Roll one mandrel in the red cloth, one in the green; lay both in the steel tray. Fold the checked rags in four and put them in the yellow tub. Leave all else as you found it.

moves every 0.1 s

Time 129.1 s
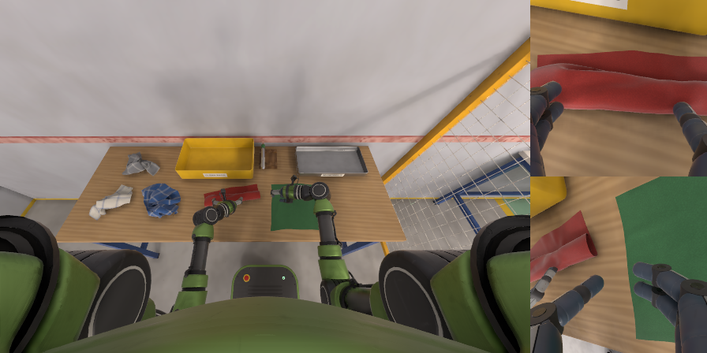C558 R518696345459588525589544492030t500476646i512523646m488523646e558655243 L454707344485577562598507516118t500568645i512433647m488434647e448652222 E500558

L499510498
L499509502
L500506506
L500502507
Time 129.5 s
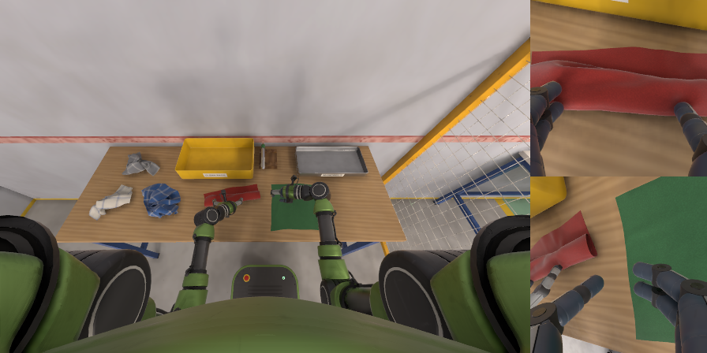C558 R518696345459588525589544492030t500476646i512523646m488523646e558655243 L454710345484577562598507516118t500569645i512433647m488433647e448652222 E500558

L500499507500501500500
L500498506t500499500
L500497506
L500497507
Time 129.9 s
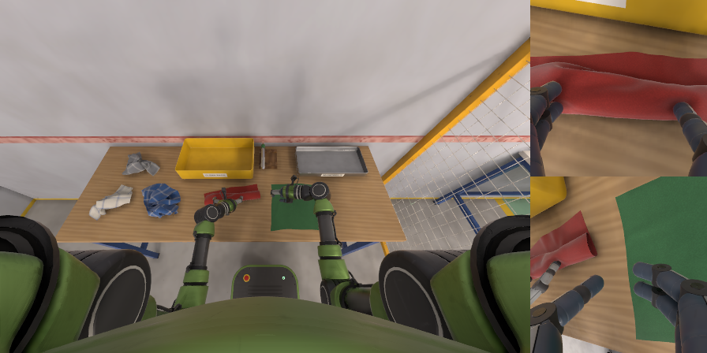C558 R518696345459588525589544492030t500476646i512523646m488523646e558655243 L454710348485577562599507516118t500568645i512433647m488433647e448653225 E500558

L500497507500501500500
L500497507
L500498507
L500498507
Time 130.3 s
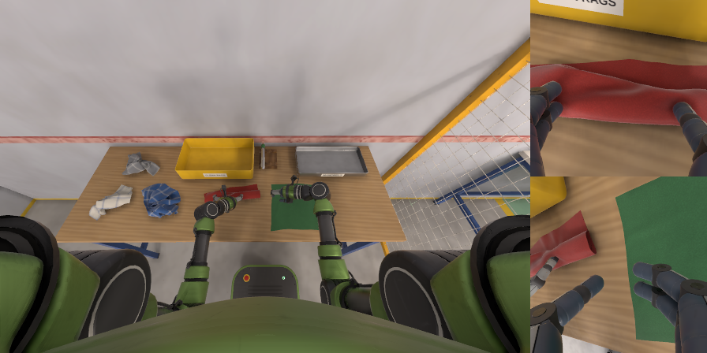C558 R518696345459588525589544492030t500476646i512523646m488523646e558655243 L454709350485577562599507515118t500568645i512433647m488433646e448653227 E500558

L500498507501501500500
L500498508
L500499508500501500500
L500499508
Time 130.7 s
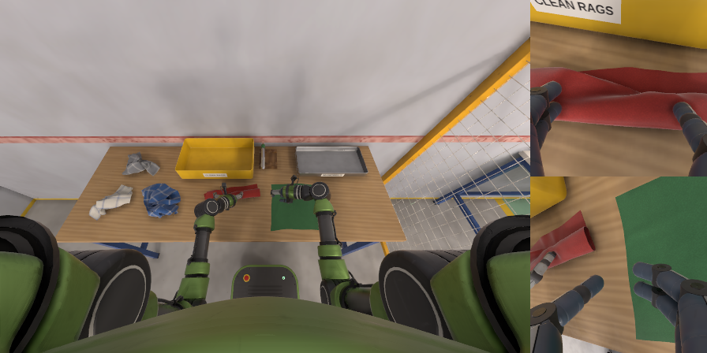C558 R518696345459588525589544492030t500476646i512523646m488523646e558655243 L454708353486577563599507514118t500568645i512433647m488432646e448654230 E500558

L500499507500501500500
L500500508m500502501
L500500507
L500500505
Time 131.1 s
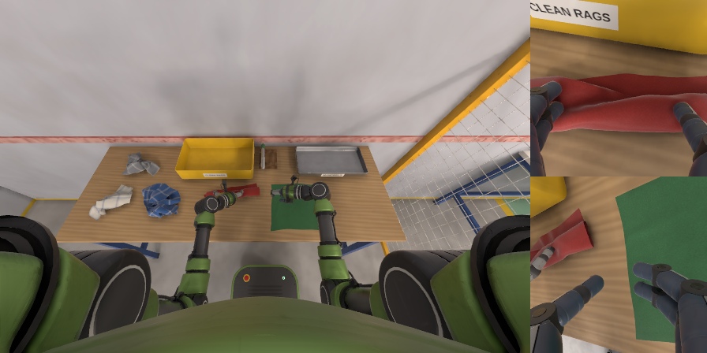C558 R518696345459588525589544492030t500476646i512523646m488523646e558655243 L454708356487577563599507513118t500568645i512433647m488433647e448654233 E500558

hold
Lm500499500
Lt500501501
hold
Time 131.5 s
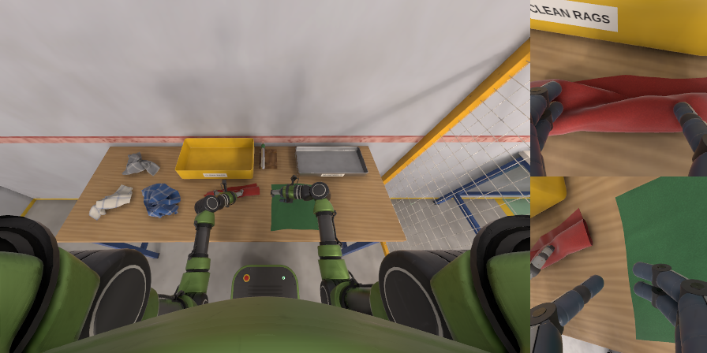C558 R518696345459588525589544492030t500476646i512523646m488523646e558655243 L454708357487577563599507513119t500569646i512433647m488433647e448654234 E500558

hold
Lt500499500
Lt500497501i500503501m500502501
L500498499t500492502i500507502m500506502
L500494499t500488503i500510502m500509502
L500493498i500507501
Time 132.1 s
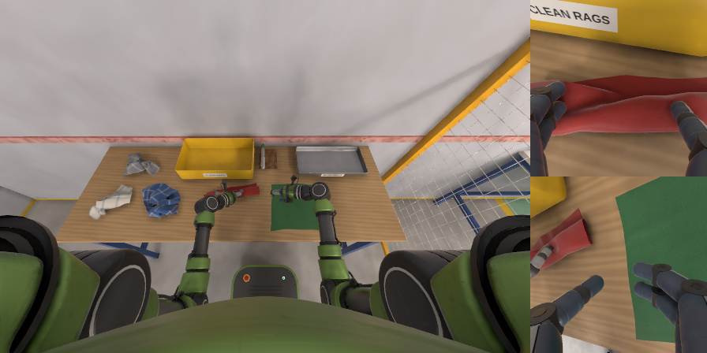C558 R518696345459588525589544492030t500476646i512523646m488523646e558655243 L454708356487577563599507513108t500563648i512439648m488437648e448654233 E500558

L500492496500499500500t500505498i500494498m500496498
L501495491500498499500
L503497484500496499500
L504499480500495499500
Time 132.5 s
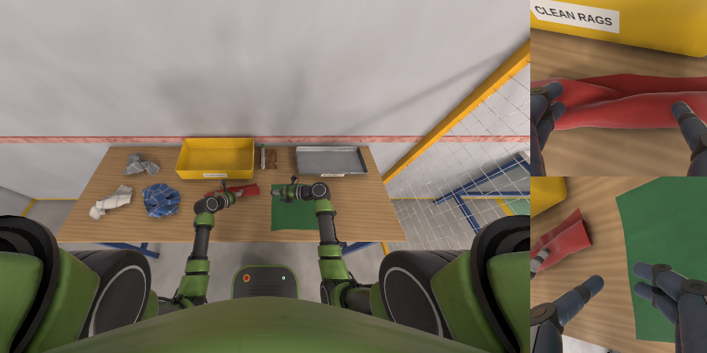C558 R518696345459588525589544492030t500476646i512523646m488523646e558655243 L455706354486577562599506515116t500567646i512434647m488435647e448654231 E500558

L504501479500494499500
L503503484m500499500
L502507490
L500509495
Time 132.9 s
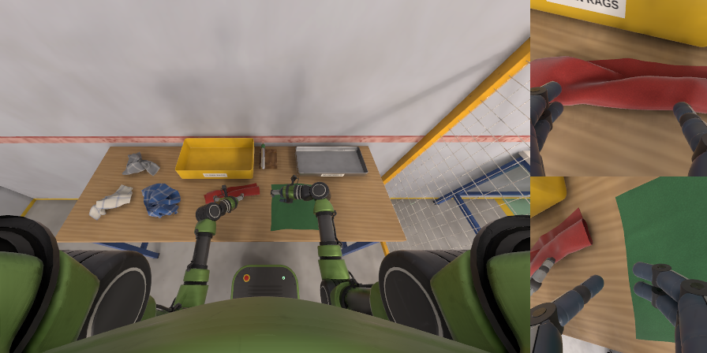C558 R518696345459588525589544492030t500476646i512523646m488523646e558655243 L456707349483577561598505520118t500568646i512433646m488433647e447653225 E500558

L500510498
L500509501
L500507505
L500503507
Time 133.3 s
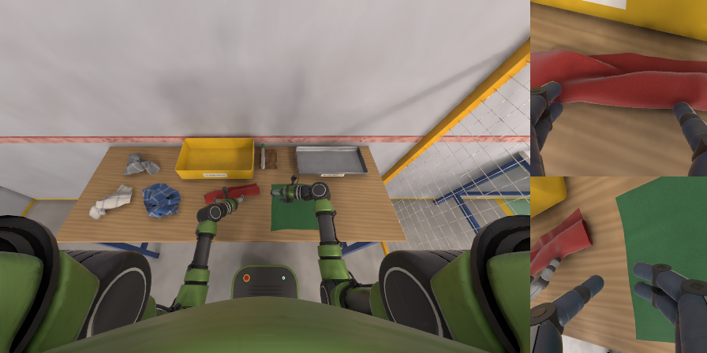C558 R518696345459588525589544492030t500476646i512523646m488523646e558655243 L456710349483577561598505520118t500568646i512433646m488433647e447653226 E500558

L500500506500501500500
L500498505501502500500
L499497506501503500500
L499497506
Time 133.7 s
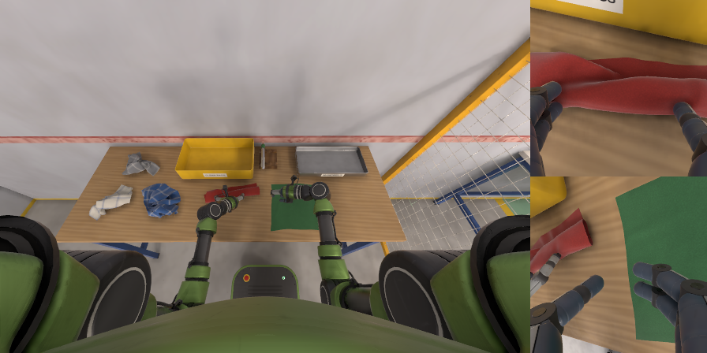C558 R518696345459588525589544492030t500476646i512523646m488523646e558655243 L456710351484577562598505519118t500568646i512433646m488433647e447653228 E500558

L499497506500502500500
L500498506500503500500m500501500
L500498506
L500498506500503500500
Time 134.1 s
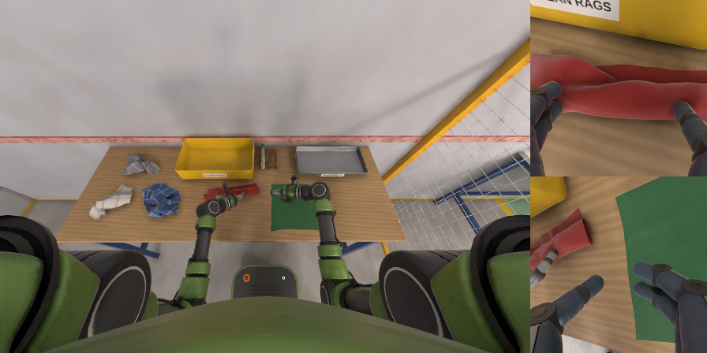C558 R518696345459588525589544492030t500476646i512523646m488523646e558655243 L455709354486577562599505516118t500568646i512433646m488433646e447654231 E500558

L500498506
L499498506500502500500
L499498506500502500500
L499498507500503500500
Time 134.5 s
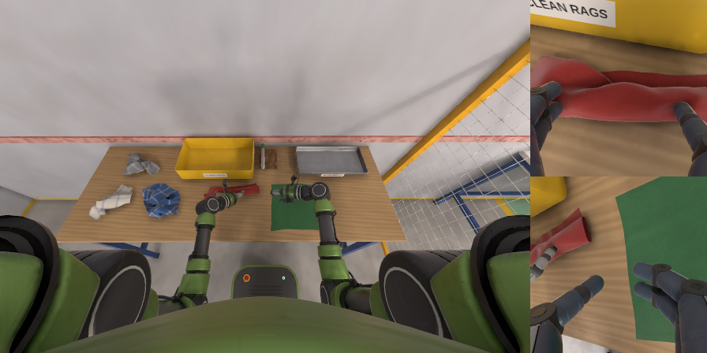C558 R518696345459588525589544492030t500476646i512523646m488523646e558655243 L455709356487577563599505513118t500568646i512433646m488433646e448654233 E500558

L500498507
L500499507500503500500
L500499506
L500499506500502500500
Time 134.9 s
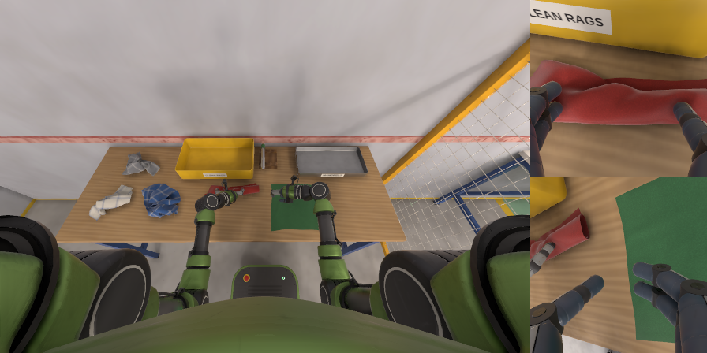C558 R518696345459588525589544492030t500476646i512523646m488523646e558655243 L455709359489577563599506510118t500568646i512433646m488432646e448654236 E500558

L500498507500502500500
L500499505500502500500
hold
hold
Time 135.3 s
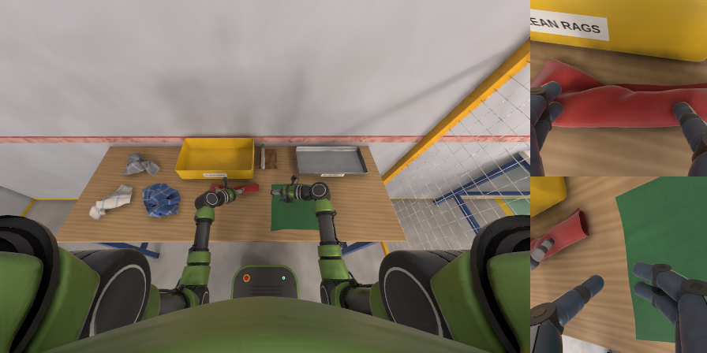C558 R518696345459588525589544492030t500476646i512523646m488523646e558655243 L455708361490577563599506508118t500568646i512433646m488433646e448655238 E500558

hold
hold
hold
Lm500501501
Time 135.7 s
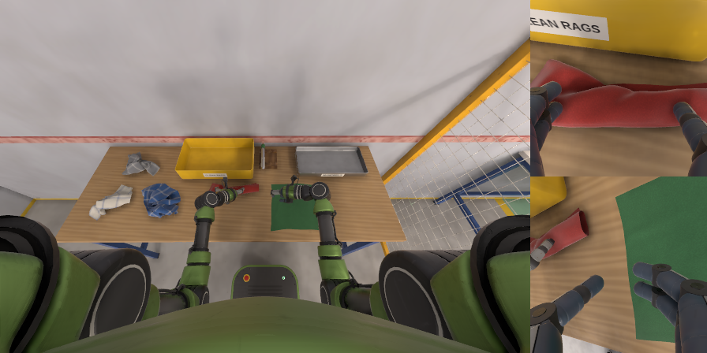C558 R518696345459588525589544492030t500476646i512523646m488523646e558655243 L455708361490577563599506508118t500568646i512433646m488433646e448655238 E500558

hold
hold
hold
hold
hold
hold
Lm500501500
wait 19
Lm500502500
hold
hold
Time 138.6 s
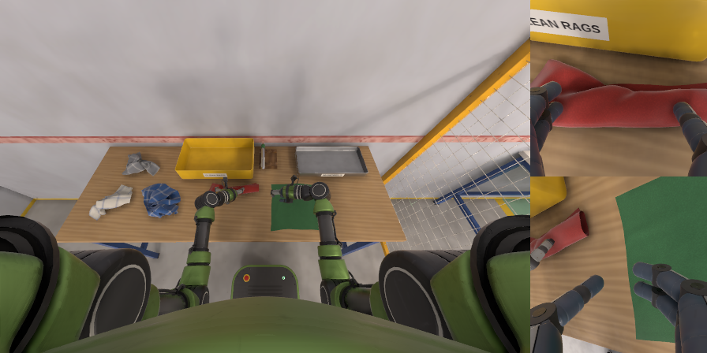C558 R518696345459588525589544492030t500476646i512523646m488523646e558655243 L455708361490577563599506508118t500568646i512433646m488433646e448655238 E500558

hold
hold
hold
Lm500501501
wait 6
R504499499501500499500 L500493499
R509497499501501499500 L500486498
R515496498501502498500 L500477497m500500499
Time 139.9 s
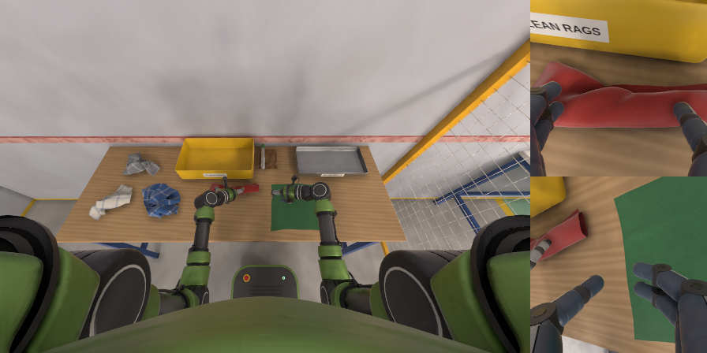C558 R519696345459588526590544492030t500476646i512523646m488523646e558655242 L455706360490577563599506508117t500568646i512433646m488434647e448655238 E500558

R520495498501502498500 L500472496t500498500i500502500m500501499
R525494497501502497500 L501470498500501499500t500495501i500505501m500502500
R528494496501502496500 L504471500499501498500t500497500i500504500m500503500
R530494495501503496500 L508472504498501498500t500495501i500505501m500505501
